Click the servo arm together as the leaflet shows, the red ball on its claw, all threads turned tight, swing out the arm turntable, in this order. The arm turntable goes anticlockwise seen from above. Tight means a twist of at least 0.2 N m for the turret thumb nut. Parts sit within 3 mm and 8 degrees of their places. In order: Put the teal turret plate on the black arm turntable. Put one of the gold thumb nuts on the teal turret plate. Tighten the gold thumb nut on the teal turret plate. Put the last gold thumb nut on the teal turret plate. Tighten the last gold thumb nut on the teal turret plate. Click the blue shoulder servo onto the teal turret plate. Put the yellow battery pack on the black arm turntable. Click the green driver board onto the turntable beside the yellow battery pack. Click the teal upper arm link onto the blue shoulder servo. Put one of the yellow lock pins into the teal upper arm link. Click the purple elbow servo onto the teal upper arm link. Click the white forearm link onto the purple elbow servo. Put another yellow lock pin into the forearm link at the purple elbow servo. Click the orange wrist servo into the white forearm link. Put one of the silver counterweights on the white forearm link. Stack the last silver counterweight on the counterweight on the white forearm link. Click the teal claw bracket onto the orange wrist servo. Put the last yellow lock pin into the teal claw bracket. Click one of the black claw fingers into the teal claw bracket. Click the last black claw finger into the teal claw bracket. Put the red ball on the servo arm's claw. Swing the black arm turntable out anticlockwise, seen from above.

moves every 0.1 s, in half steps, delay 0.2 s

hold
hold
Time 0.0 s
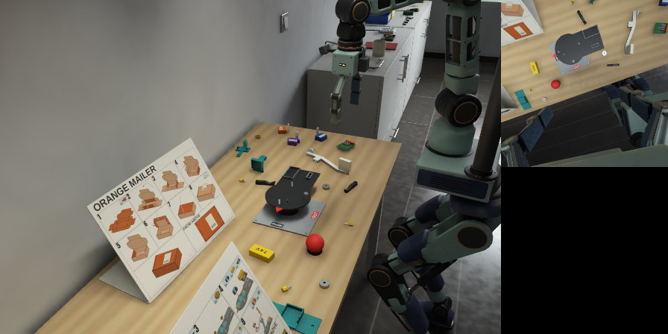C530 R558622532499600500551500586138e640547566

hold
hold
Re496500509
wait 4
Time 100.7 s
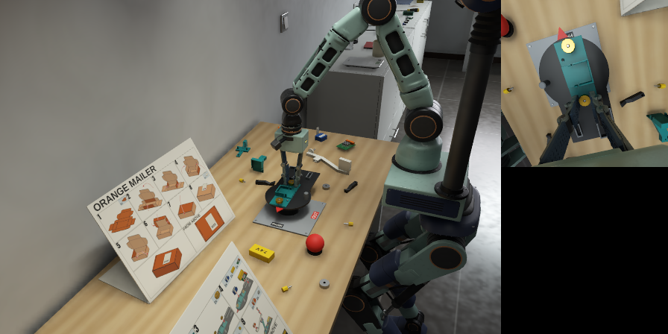C530 R522692559500600500415500553023e580556559

R502500500500616500500
R502500500502616498500
R502500500502618498500
R502498500502616500500
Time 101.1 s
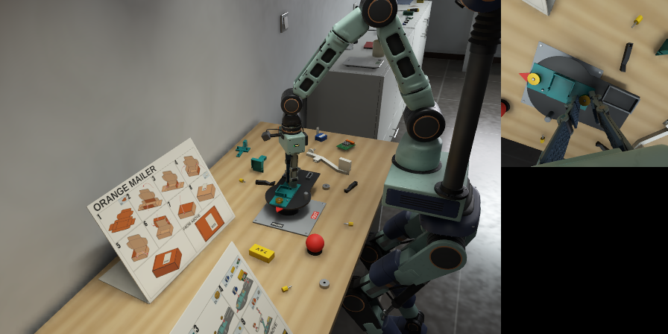C530 R522692559499600500486500599023e580556554

R502498498502616500500
R502498498502616500500
R502498498500616500500
R502498498500616500500
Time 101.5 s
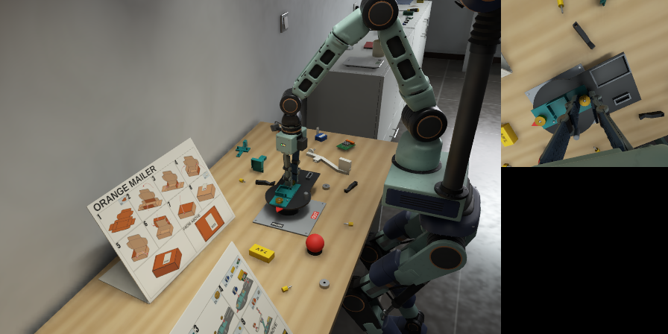C530 R522692559500600500568500573023e579556548

R499498496500616500500
R499498496500614500500
R497498496500616500500
R497498496500618500500
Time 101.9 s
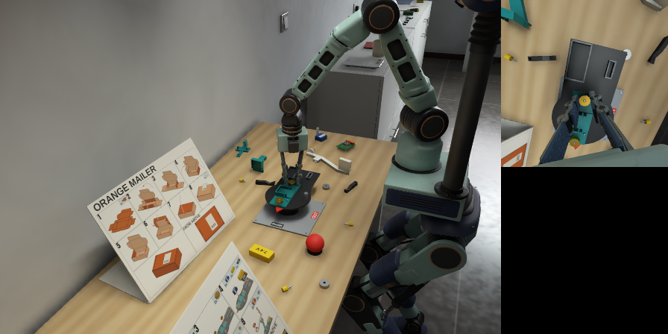C530 R523692559500600500600500494023e578556543

R497498496500616500500
R497498496502616500500e492510457
R496498499502618500500
R496498499502614500500e494514452
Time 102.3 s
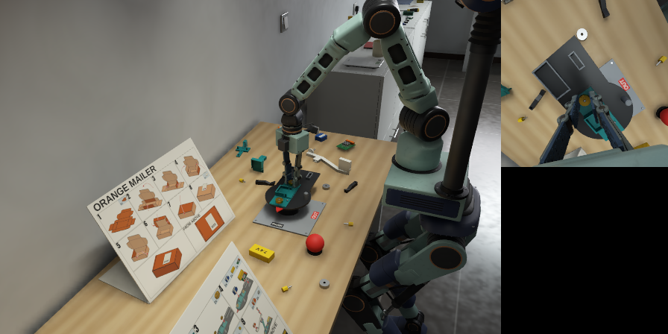C530 R523692559500600500567500426023e577557536

R496496499502604502500
R496496499502586502500e493518448
R496496501500552502500
hold
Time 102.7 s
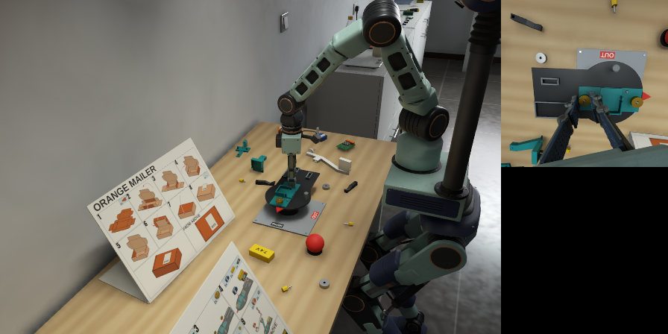C530 R523692559500600500479500402023e576560527

R496496501502502500500
hold
hold
R500496500500498500510
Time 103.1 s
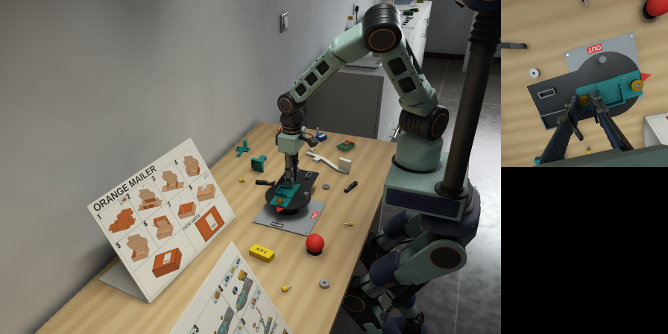C530 R523692559500600500456500410023e575562522

R500496500500498500509
R500498500500500500500
hold
R502500500500494500500
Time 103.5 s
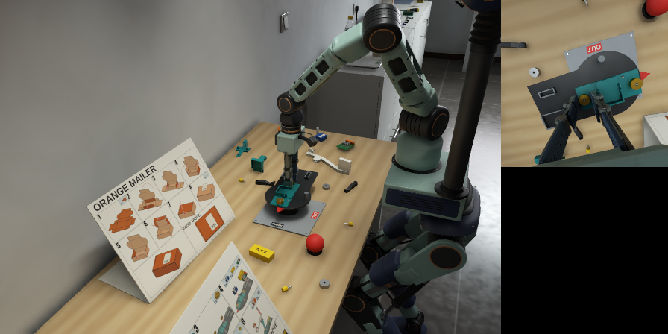C530 R522692559500600500457500410032e575562522

R502496500500464500500
R502490500500428500500
R500486500500404500500
R500486500500392500500
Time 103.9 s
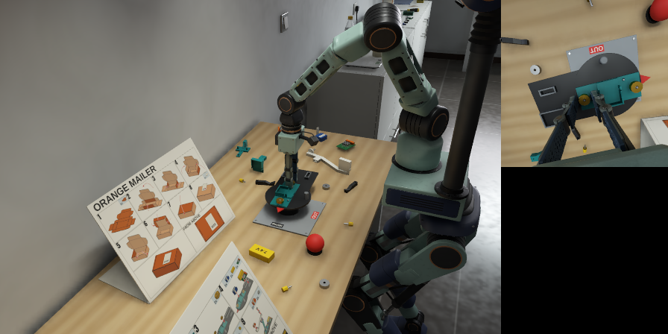C530 R522691559500600500468500405032e575561523

R500492500500386498500
R500496500500386498500
R500500500498384500500
R500500502498386500500
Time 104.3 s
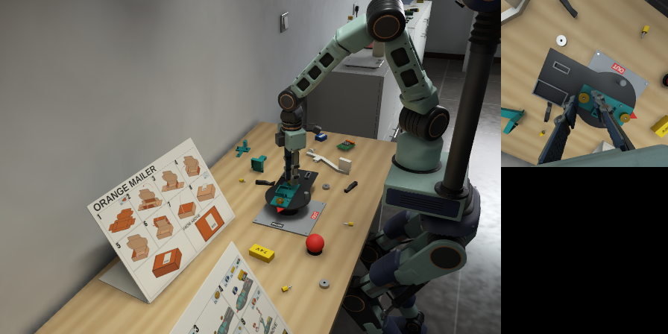C530 R522689559500600500544500410032e579557531

R500500502498384500500
R500500500500384500500
R502500500500386500500e502498518
R500500498500384498500
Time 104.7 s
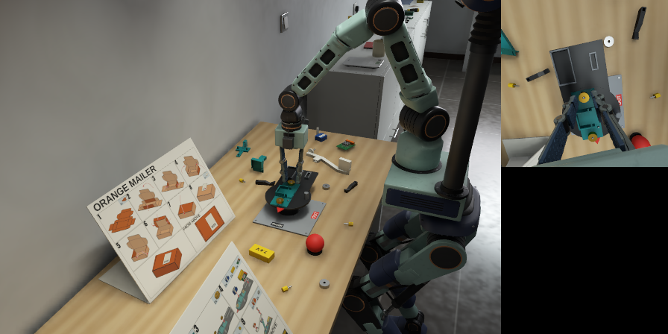C530 R522689559500600500598500478032e580556539

R500500500498384498500
R500500500498386500500
R500500500498386500500
R500500500500386500500
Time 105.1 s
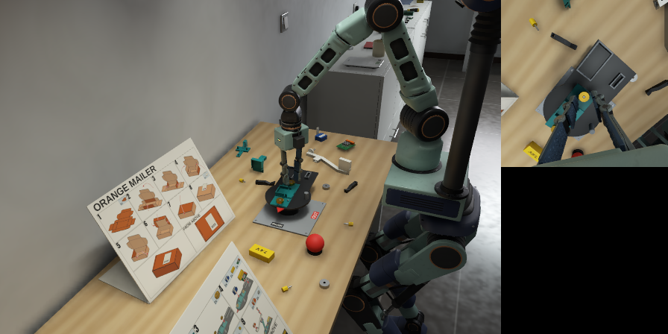C530 R522689559500600500579500561032e580555543

R500500500500384500500
R502500500498384500500
R502500500498386498500
R500500500500384500500
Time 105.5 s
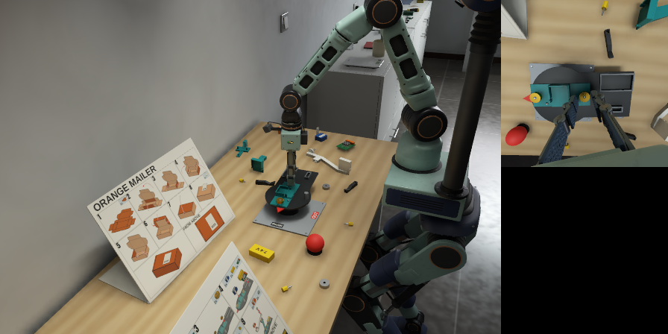C530 R522689559500600500504500600032e581555549

R500500500500384500500
R500500500500382500500
R500500500498386500500
R500500500498386500500
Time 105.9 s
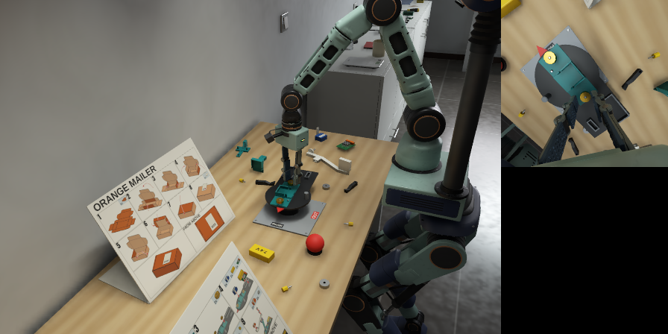C530 R522689559500600500425500566032e582555554

R500500500500386500500
R500502500500386500500e500502516
R500502500498384500500
R500502500498382500500
